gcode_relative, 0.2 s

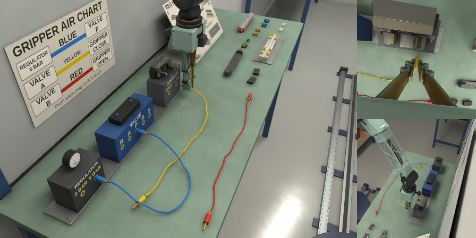R 428 -725 73, -1 2 -100, -77 -63 0, 13. Base. Camera 916 181 750, -34 -69 -64, -90 44 0

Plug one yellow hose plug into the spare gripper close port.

G91 G1 X4.6 Y-5.8 Z0.5 A0.0 B0.0 C0.0 S0.0
